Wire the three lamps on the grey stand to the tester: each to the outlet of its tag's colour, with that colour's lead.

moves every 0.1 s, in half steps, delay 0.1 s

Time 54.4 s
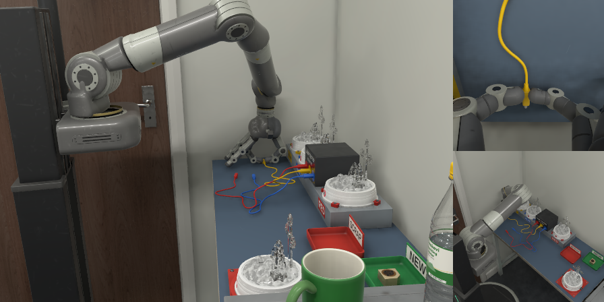C516 R529619634494599509400495494004t500482656i530621660m500510658r470620661e505495552

R499490498498500504500t500521487i500492506m500470478r500492506
R499468498498502510500i500492506r500492505
R502456496500506516500i500494504m500469477r500492505
R505458490500516518500m500469476r500492505
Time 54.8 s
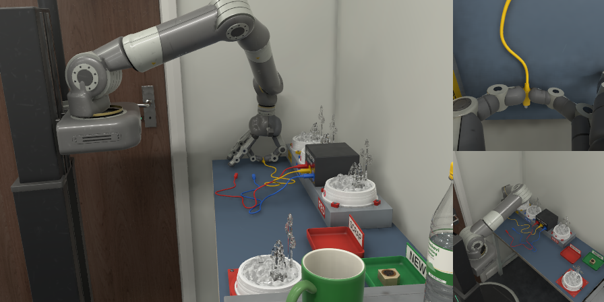C516 R529616634491599508401491495003t500484657i530610669m500510659r470612667e504494552

R504470486500524518500r500492505
R505482482499528517500i500502499r500492505
R504490480502532517500r500493504
R507492481502532517500e502516466
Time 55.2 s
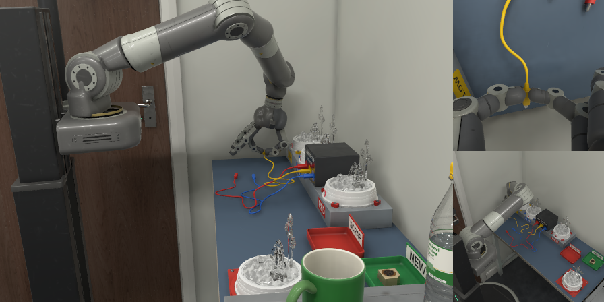C516 R529609631479597510403478510003t500484657i530604673m500510659r470602673e504494548

R507492481503530516500e502516466
R507492481503530516500e499512463
R505490482505532514500e498512462
R507490483505532514500
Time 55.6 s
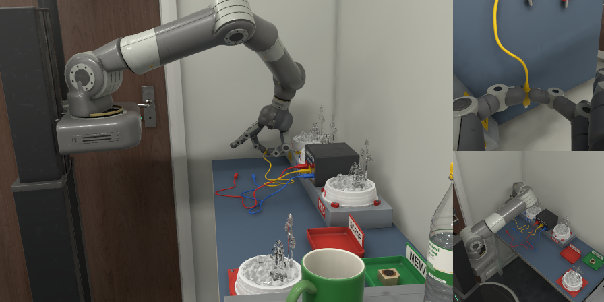C516 R530607627471594519412466533003t500484657i530607671m500510659r470598675e504497540

R505492485506532513500
R506492489508532515500
R505492490509530513500
R505490493509530513500
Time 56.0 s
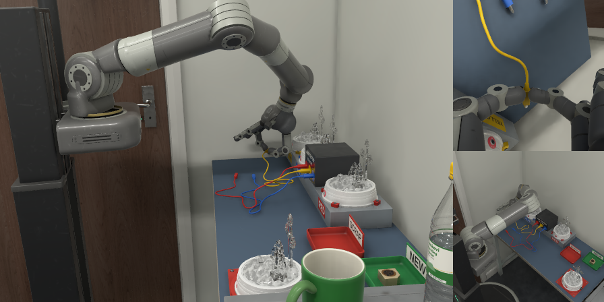C516 R532605624467589532429454553003t500484657i530607671m500510659r470598675e503500529

R505490496511532512500
R504490499512532511500
R506492500512530511500
R505492503512530511500
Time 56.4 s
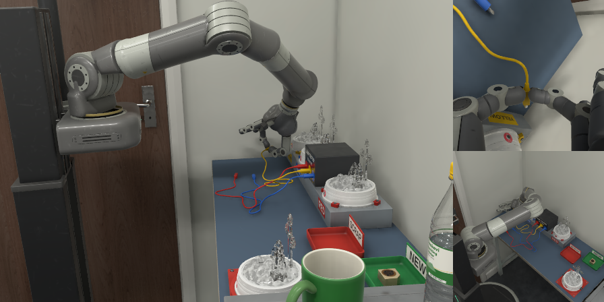C516 R533603624469584545445445563003t500484657i530607671m500510659r470598675e501501522

R505490506514532509500
R505490506514532509500
R504490507514530507500
R504492510515530505500
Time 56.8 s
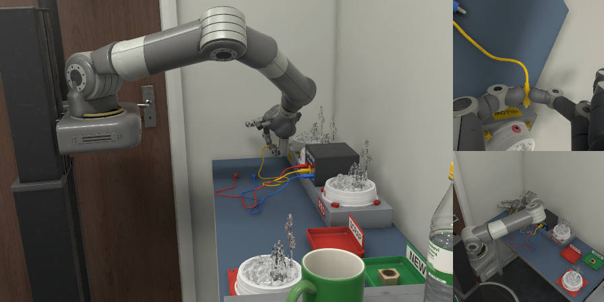C516 R534601626476575561468434569003t500484657i530607671m500510659r470598675e498505511

R505490512515532505500
R504490510515532505500
R506494510517530504500
R513502512515530502500
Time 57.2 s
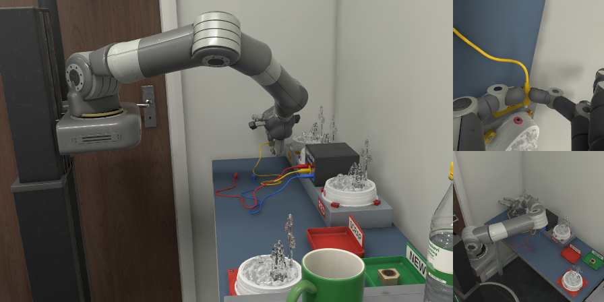C516 R536599628488568572485427567003t500484657i530607671m500510659r470598675e495507505

R524512509511524501500
R528522505506512500500
R525522502503504500500
hold
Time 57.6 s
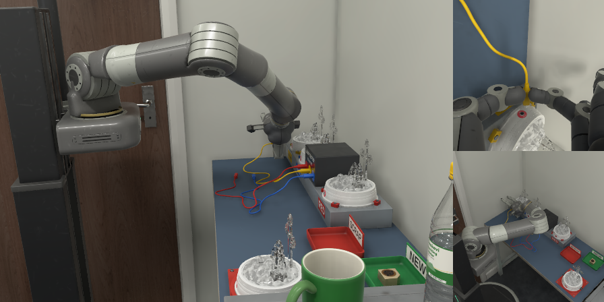C516 R541601630500562579497421562003t500484657i530607671m500510659r470598675e494514502

hold
hold
hold
R510500502500502500500
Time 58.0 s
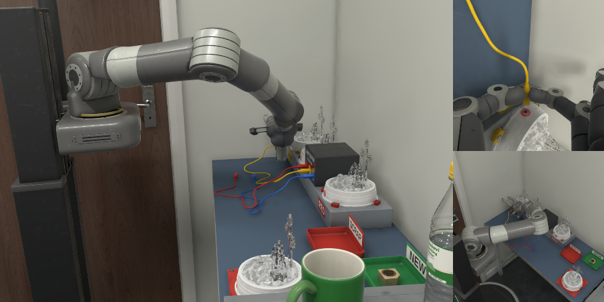C516 R542602630500562579497421562003t500484657i530607671m500510659r470598675e494514502

R520500504
R519504507
R512506508
R507504508
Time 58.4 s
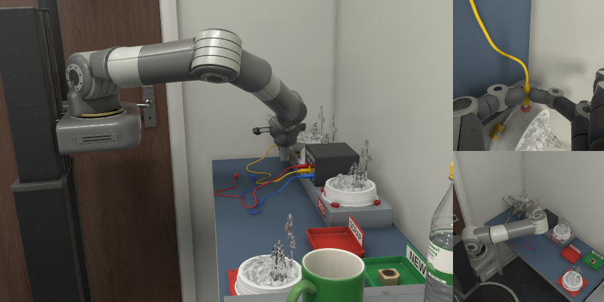C516 R545602631500562579498421562003t500484657i530607671m500510659r470598675e495515504

R508504506
R508502503
R508500501
R513498499
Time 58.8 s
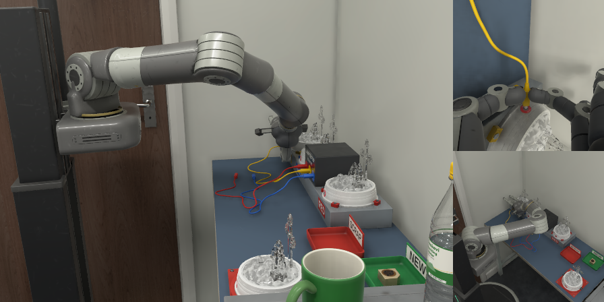C516 R546604632500562579498421562003t500484657i530607671m500510659r470598675e496516505

R520498498
R524498497
R526498499
R526498499
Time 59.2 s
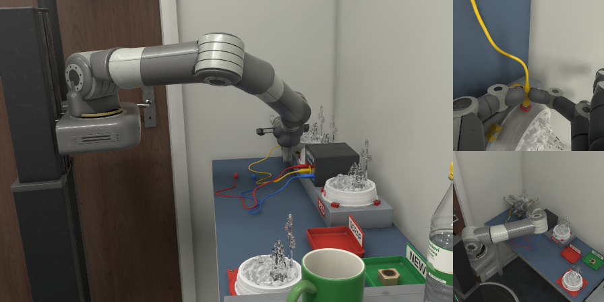C516 R548603633500562579498421562003t500484657i530607671m500509659r470598675e497517506

hold
hold
R511498498
R507498499
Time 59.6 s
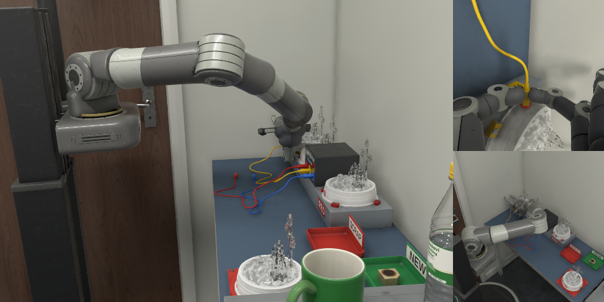C516 R549603633500562579498421562003t500484657i530607671m500509659r470598675e497518506

R503498497
R499498498
hold
hold
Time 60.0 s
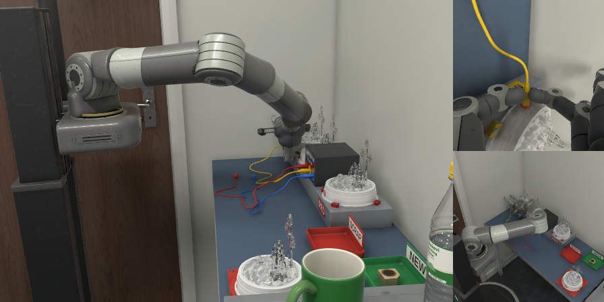C516 R549603633500562579498421562003t500484657i530607671m500509659r470598675e497517506

Rt500516490m500475482r500499500
Rt500506497i500501500m500491495
Rt500499500m500501500r500501500
Rt500498500m500502500r500501500
R500500500t500497500m500503500
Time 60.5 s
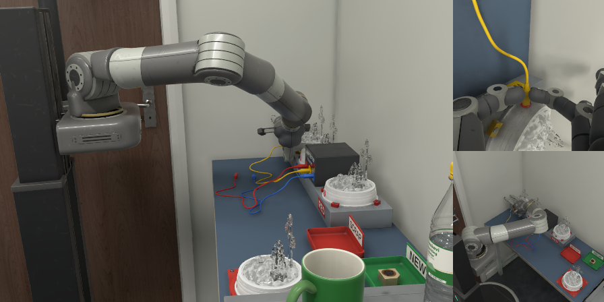C516 R549603632500562579498421562005t500483657i530606671m500511660r470598675e497517506

Rt500496500i500499501m500503500
Rt500491500i500508494m500511500r500513492
Rt500493500i500512491m500509500r500519488
Rt500497500i500512491r500520487
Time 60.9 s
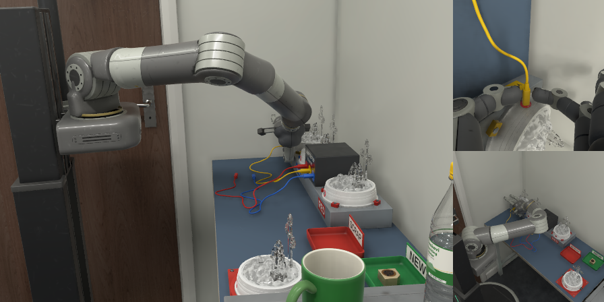C516 R549603632501562579498421562018t500477657i530610669m500517660r470604672e497517506

Ri500511491r500514489
Ri500506495r500509493
Ri500505496
Rr500505496
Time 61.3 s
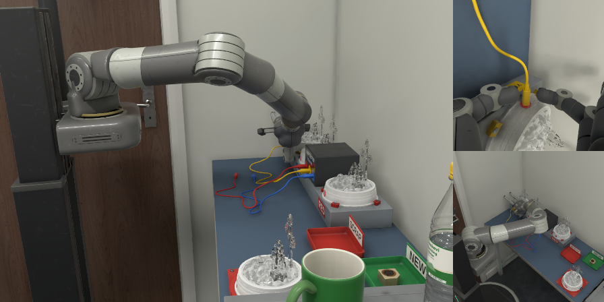C516 R548603632500562579498421562023t500475657i530617664m500521660r470620661e497517506

Ri500505496r500505496
R500498497i500505495r500503497
R492488485
R482474473i500504497r500502498e482486473
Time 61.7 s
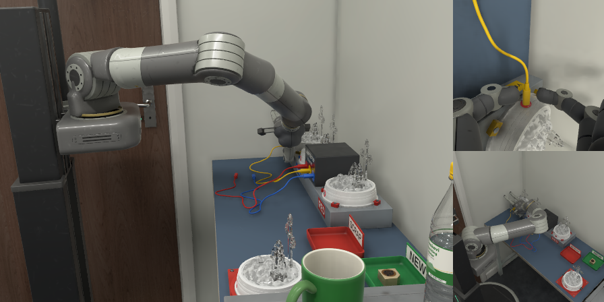C516 R548603632500562579498421562023t500475657i530621660m500521660r470623658e497517506

R463462474498496501500i500505496
R450462480494490500500i500504496
R460476485490480498500i500501499
R474494483486472499500i500501499
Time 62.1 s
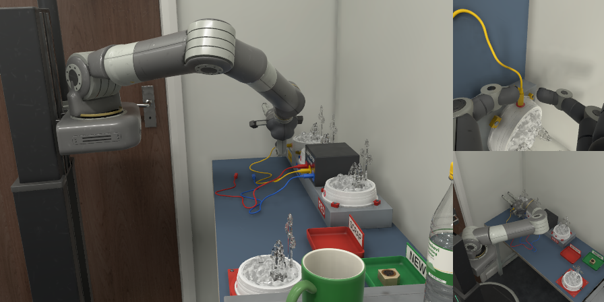C516 R540595626497564577494423564023t500475657i530624658m500522660r470623659e492510500

R484506479485468498500i500503497
R487508479483466496500i500503497
R486506481483466496500
R486506481483468493500
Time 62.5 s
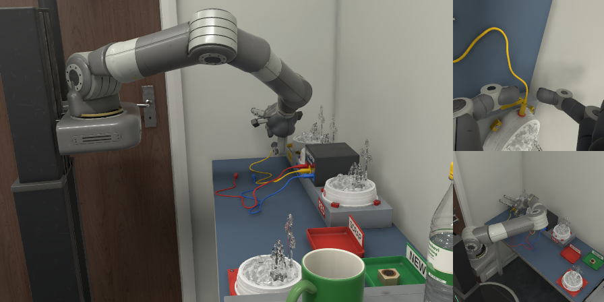C516 R535597621480574565474432569023t500475657i530623659m500522660r470623659e494504506

R487506479485468492500
R486506481485468492500
R486508481485468492500
R484508479486468491500
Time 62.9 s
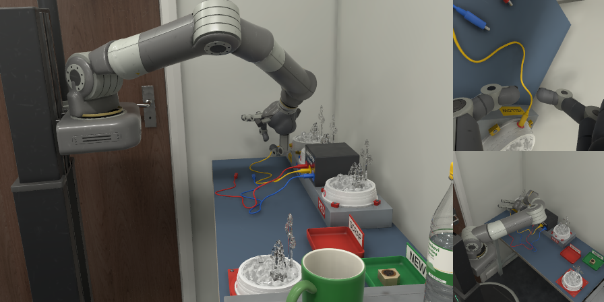C516 R532598617472581552455441567023t500475657i530622659m500522660r470623659e496500511

R486506478487468488500
R486506481487468488500
R486506481488468489500
R486506481489468488500
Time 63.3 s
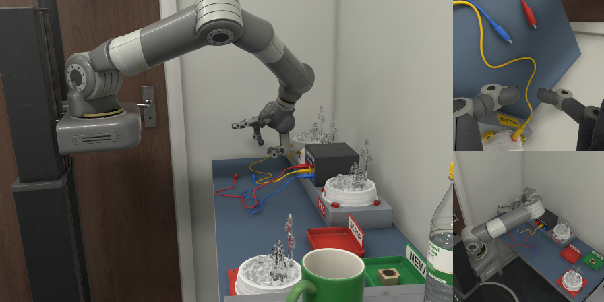C516 R528600611468588535433453557023t500475657i530622659m500522660r470623658e497494518

R484506479491468487500
R484506479492468485500
R486506481492468485500
R486506481492468485500e494480508
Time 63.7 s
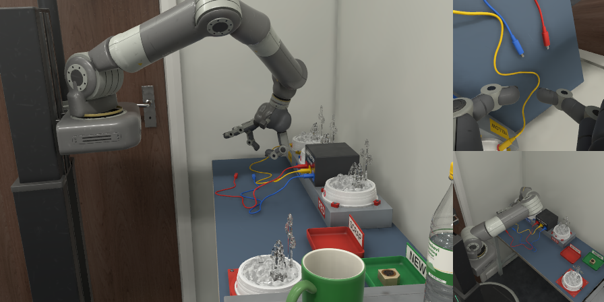C516 R525601607471593523417463543023t500475657i530622659m500522660r470623658e496490520

R484506479494468484500
R484506479494470484500
R484506479497470484500
R484506479497468484500
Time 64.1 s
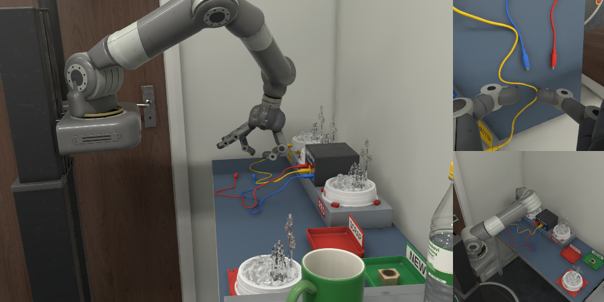C516 R522603602479597512405477520023t500475657i530622659m500522660r470623658e493483521

R486506478498468483500
R486506481500468484500
R486510481501470486500
R488516481501472486500
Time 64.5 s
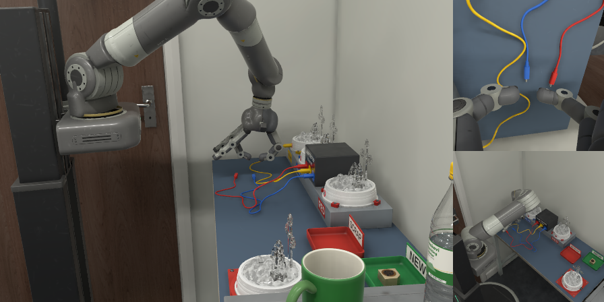C516 R519604598488599508401488498023t500475657i530622659m500522660r470623658e491480521

R491526487502480490500e499504490
R493534492500490494500e508516493
R497524497e507512499
Re503502500
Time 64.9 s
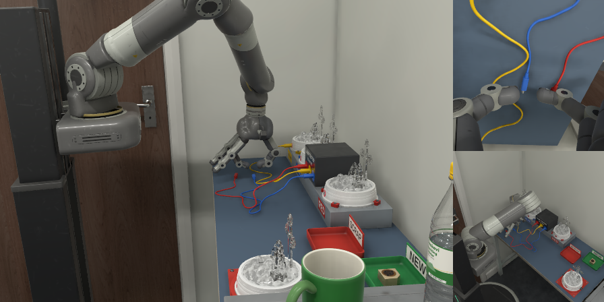C516 R518611595493599508401494486023t500475657i530622659m500522660r470623658e490480519

R500498500500500500500
R500500500
R500504500
R501520502500504500500
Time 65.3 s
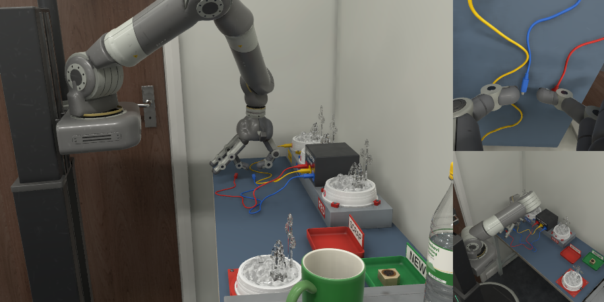C516 R518611595493599508401495486023t500475657i530622659m500522660r470623658e491480519

R503538503500508500500
R501542502
R501534502
R500518500
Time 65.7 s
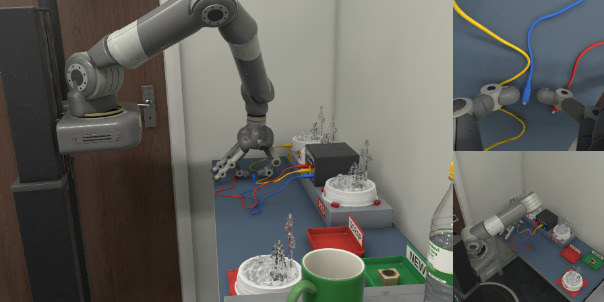C516 R518618595493599508401494489023t500475657i530622659m500522660r470623658e494484521

Rt500501501
hold
Rt500500502
Rt500503501i500502498m500496500r500502498
Rt500504501m500495500
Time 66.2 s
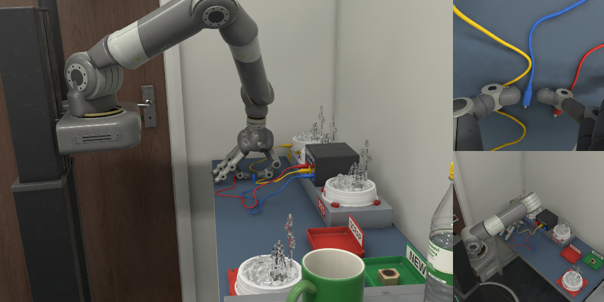C516 R518619595494600508401495489021t500477657i530622659m500521660r470623659e494485521

hold
Rt500504501m500495500r500502498
Rm500495500
Rt500503500m500495500
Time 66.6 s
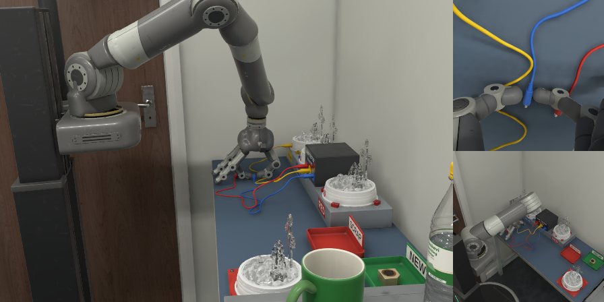C516 R519619595494600508401495489013t500480657i530621660m500516660r470622659e494485521

Rt500504500m500495500
Rm500495500
Rt500499501m500499500
Rt500508496i500501499m500487492r500501499
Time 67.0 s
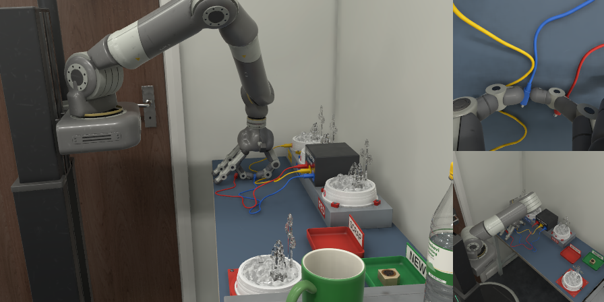C516 R519619595494600508401495489007t500481658i530621660m500512661r470622660e494485521

Rt500516491i500498502m500475482r500498502
Rt500522486i500494505m500468474r500494505
R497500497i500492506r500492506
R499480498499502508500t500521487i500492506m500469475r500491506
